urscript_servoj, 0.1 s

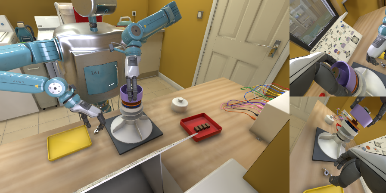R joints 116 62 -117 133 63 -42 35, 442 -166 855, 0 0 -100, 68 73 0, 32, tips 15 23 124, 24 70 125, 7 70 126. L joints 139 19 -109 109 86 -56 68, 500 -13 1016, 0 0 -100, -89 45 0, 84, tips 15 4 124, 21 -96 125, 4 -96 125. Torso joints 205. Base. Camera 932 -271 1328, -66 51 -56, 58 81 4
servoj([2.0161, 1.0787, -2.0345, 2.3130, 1.0982, -0.7335, 0.6049]) # right
rq_move(170) # right
set_thumb([0.015, 0.023, 0.124]) # right
set_index([0.024, 0.070, 0.125]) # right
set_middle([0.007, 0.070, 0.126]) # right
servoj([2.4299, 0.3267, -1.9065, 1.8985, 1.5084, -0.9810, 1.1936]) # left
rq_move(31) # left
set_thumb([0.015, 0.004, 0.124]) # left
set_index([0.021, -0.096, 0.125]) # left
set_middle([0.004, -0.096, 0.125]) # left
set_torso([0.205])
set_base([0.000, 0.000, 0.0000])

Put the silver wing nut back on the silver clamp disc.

rq_move(171) # right
set_thumb([0.016, 0.023, 0.124]) # right
set_middle([0.007, 0.070, 0.125]) # right
servoj([2.4207, 0.3266, -1.9136, 1.9080, 1.4890, -0.9750, 1.2092]) # left
rq_move(70) # left
set_thumb([0.015, -0.008, 0.125]) # left
set_index([0.020, -0.087, 0.126]) # left
set_middle([0.005, -0.091, 0.125]) # left
